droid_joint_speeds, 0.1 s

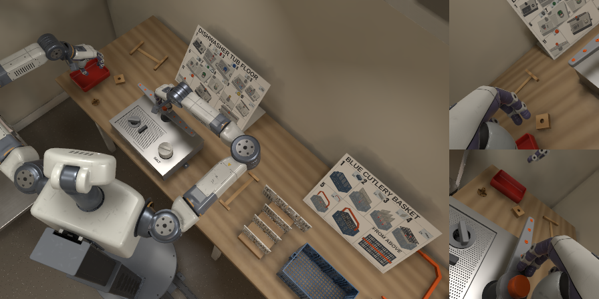R joints 101 29 -100 98 92 -48 12, 553 7 170, 0 -1 -100, 52 85 -1, 38, tips 15 20 124, 24 74 126, 6 73 125, -10 41 66, -22 39 59. L joints 122 67 -118 99 101 -53 2, 576 330 218, 0 0 -100, -88 47 0, 46, tips 15 -16 124, 24 -78 125, 6 -77 125, -10 -40 66, -21 -39 59. Torso joints 698. Base. Camera -139 -394 1478, 41 7 -91, 34 -94 8

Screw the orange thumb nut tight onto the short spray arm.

[-0.46, -0.20, 0.56, -0.74, 1.07, -0.75, -2.40, 0.60, 0.000, 0.000, 0.000, 0.000, 0.000, 0.000, 0.000, 0.000, 0.000, 0.000, 0.000, 0.000, 0.000, 0.000, 0.000, 0.00, 0.01, 0.00, 0.00, 0.00, 0.00, -0.01, 0.52, 0.000, 0.000, 0.000, 0.000, 0.000, 0.000, 0.000, 0.000, 0.000, 0.000, 0.000, 0.000, 0.000, 0.000, 0.000, 0.000, 0.000, 0.000, 0.00]
